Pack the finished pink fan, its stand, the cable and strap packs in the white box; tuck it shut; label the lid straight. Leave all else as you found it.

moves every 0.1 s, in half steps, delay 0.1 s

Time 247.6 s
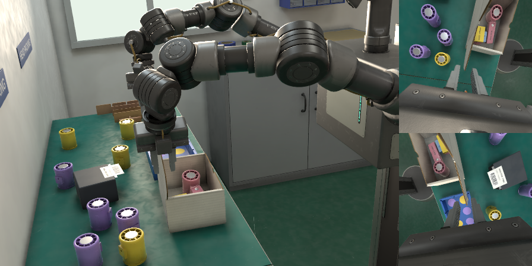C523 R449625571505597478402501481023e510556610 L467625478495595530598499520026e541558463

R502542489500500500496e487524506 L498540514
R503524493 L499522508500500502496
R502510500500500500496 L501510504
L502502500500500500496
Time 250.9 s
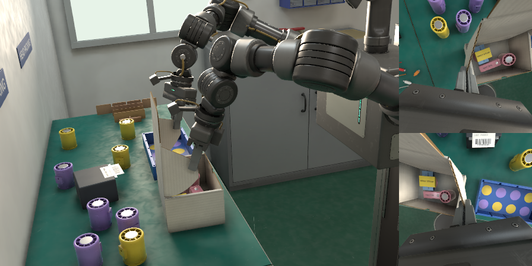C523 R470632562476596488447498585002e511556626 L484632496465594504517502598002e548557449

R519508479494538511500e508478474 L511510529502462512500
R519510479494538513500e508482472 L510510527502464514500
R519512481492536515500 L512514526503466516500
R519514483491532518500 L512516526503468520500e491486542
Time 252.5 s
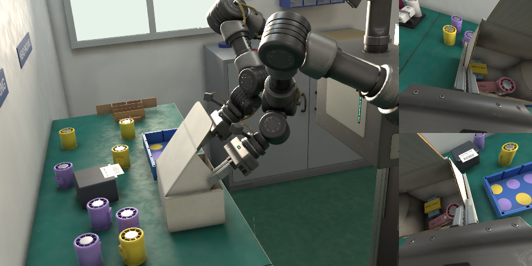C523 R481647556423563486485503599002e514554594 L492648506419556483478497597002e539556490

hold
L502500500
R500498500500500500525
hold
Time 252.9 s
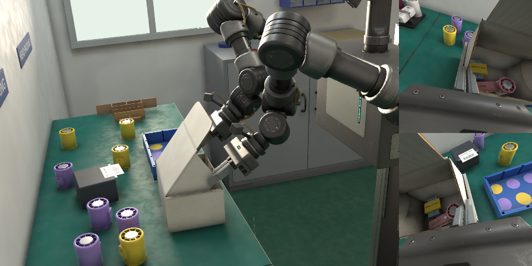C523 R481647556423563486485504599002e514554594 L492648506419556483478497597002e539556490

hold
hold
hold
hold
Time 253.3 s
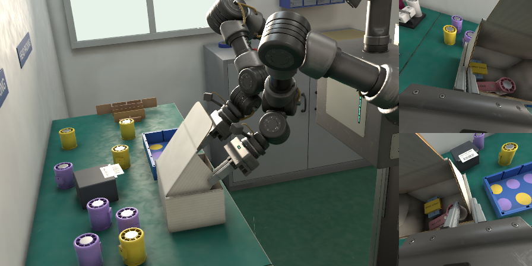C523 R481647556423563486485504599027e514554594 L492648506419556483478498597002e539556490

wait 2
R509492505504498499500
R524478512508492501500e520470499
R536462524508490501540e534448507
R546448535508492497500e544434523
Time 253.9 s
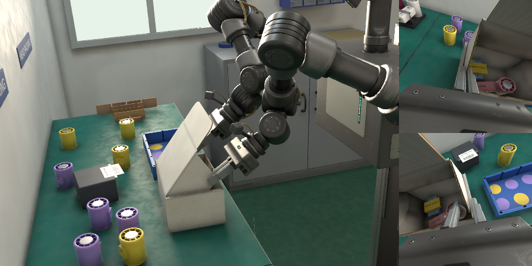C523 R484645558424563486482500598027e517549594 L492648506419556483478498597002e539556490

R539446542503504491500
R525450541496520487500
R510456539489532482500
R504458538487536482500
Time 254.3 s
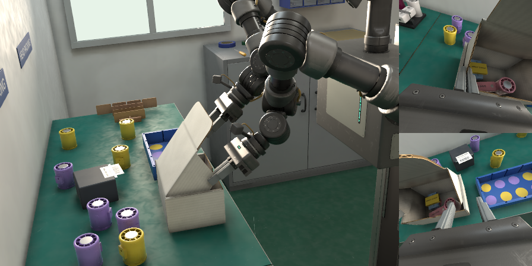C523 R491635566427567490488501599065e525537604 L492648506419556483478498597002e539556490

R504458538485536480500
R506460539487536482500
R506460538487534482500
R506460538487534482500
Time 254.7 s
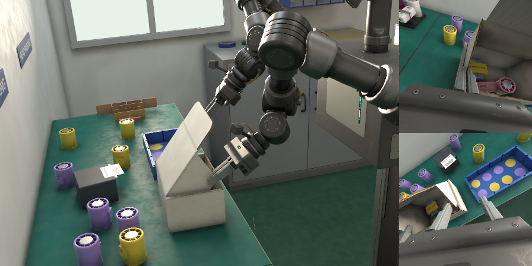C523 R492626574435576500514511598067e530531617 L492648506419556483478498597002e539556490

R505460534485536480500
R503460528485536480500e528482546
R494464515487536482500
R484468501487536482500
